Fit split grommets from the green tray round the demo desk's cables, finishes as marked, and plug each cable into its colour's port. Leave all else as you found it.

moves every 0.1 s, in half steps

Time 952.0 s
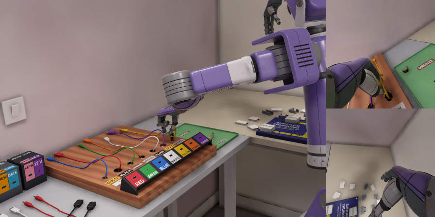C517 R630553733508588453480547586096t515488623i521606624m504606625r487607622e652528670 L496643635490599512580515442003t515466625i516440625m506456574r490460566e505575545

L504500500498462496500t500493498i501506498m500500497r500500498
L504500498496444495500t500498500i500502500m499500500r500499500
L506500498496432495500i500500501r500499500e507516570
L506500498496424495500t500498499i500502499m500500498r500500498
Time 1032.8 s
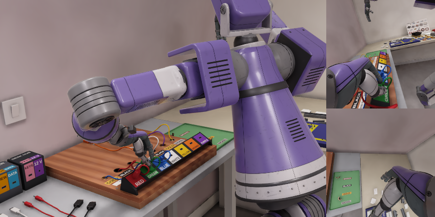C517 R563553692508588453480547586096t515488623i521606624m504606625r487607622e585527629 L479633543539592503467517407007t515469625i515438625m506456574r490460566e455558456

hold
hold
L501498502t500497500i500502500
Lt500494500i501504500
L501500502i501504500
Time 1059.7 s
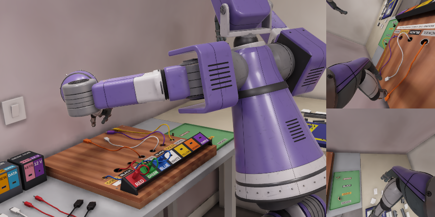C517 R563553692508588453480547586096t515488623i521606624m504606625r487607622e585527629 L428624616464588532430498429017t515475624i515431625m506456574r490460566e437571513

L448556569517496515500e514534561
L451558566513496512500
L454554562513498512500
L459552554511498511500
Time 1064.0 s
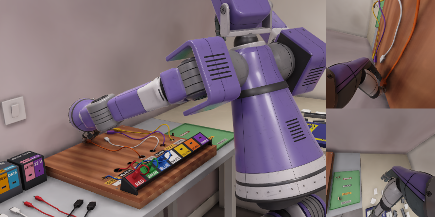C517 R563553692508588453480547586096t515488623i521606624m504606625r487607622e585527629 L413648637451577542434500425006t515468624i517438626m506456565r490459557e448589536

L508458494t504479492i503522491m500500497r500499499e477468477
L510456494t503488496i501514495m500499498e477466477
L508468492r500499499e486476482
L505482496r500498499
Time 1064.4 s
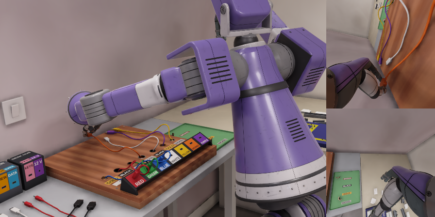C517 R563553691508588453480547586096t515488623i521606624m504606625r487607622e585527629 L414640636451576542434499425007t516469624i516438626m506455563r490458556e444583532

Li502513496
L502500499499500498500
hold
hold
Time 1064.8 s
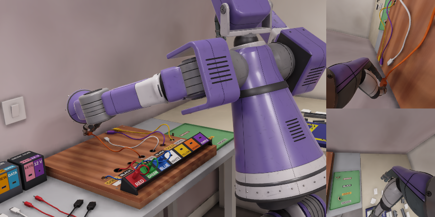C517 R563553692508588453480547586096t515488623i521606624m504606625r487607622e585527629 L414639635452577542434500425007t516469624i516438626m506455563r490456555e444582531

hold
L512492497499500498500
L527480491496500495500
L547460483491500489500
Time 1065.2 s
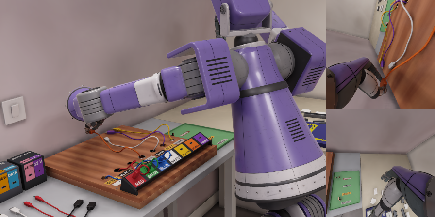C517 R563553692508588453480547586096t515488623i521606624m504606625r487607622e585527629 L420634633455580540434500425007t516469624i516438626m506455563r490456555e442578528

L568448472487500484500t501485496i501515495
L588438466485500480500
L599434461482498477500t502482495i503518494e483448468
L604440459480498473500t502479493i504521492e488454477
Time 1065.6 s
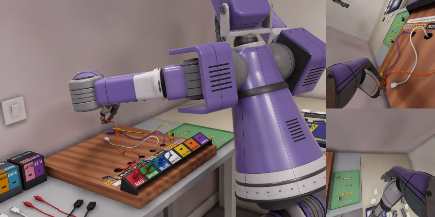C517 R563553692508588453480547586096t515488623i521606624m504606625r487607622e585527629 L438623626466589530435501424007t516468624i516438626m506455563r490456555e438570522

L610454457479498470500t502477491i504524490e493468483
L612466458476500469500t502474490i504527489e496478491
L616480456475500467500t503472488i506529487e499486498
L616484456475498467500
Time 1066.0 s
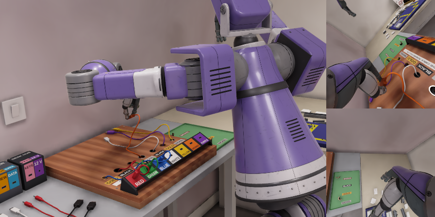C517 R563553692508588453480547586096t515488623i521606624m504606625r487607622e585527629 L463617616487598514436503423006t516468624i515438626m507455563r490456555e437565520

L616484456478498468500
L617490454477498466500
L616488456477498466500
L614488457477498466500e502498514
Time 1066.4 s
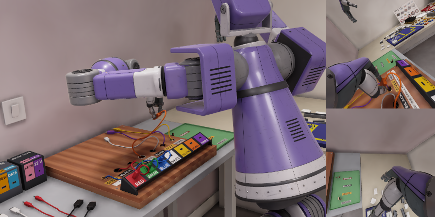C517 R563553692508588453480547586096t515488623i521606624m504606625r487607622e585527629 L489614605511599498439505421006t516468624i515438626m507455563r490456555e438565520

L616490456478498468500
L608502458480498473500
L601516461484498476500
L582538468491498484500
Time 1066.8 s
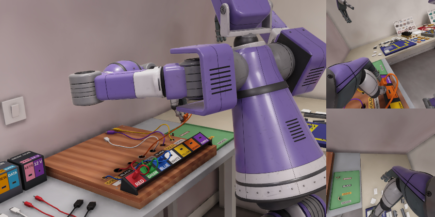C517 R563553692508588453480547586096t515488623i521606624m504606625r487607622e585527629 L513616595529595485441505419006t516468624i515438626m507455563r490456555e438566524

L564554476497500493500t502476491i505526489
L540564488t501484495i503518494m500500499e509528518
L518564501t500488496i502514495e508526514
L501556513
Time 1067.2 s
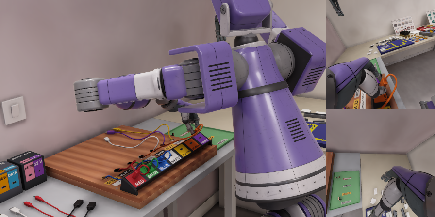C517 R563553692508588453480547586096t515488623i521606624m504606625r487607622e585527629 L520629594531594484441506420007t515469624i515438626m507455562r490456555e440573528

L490544517t501487496
L491526515i502514496m500500501
L498514510
L500506506
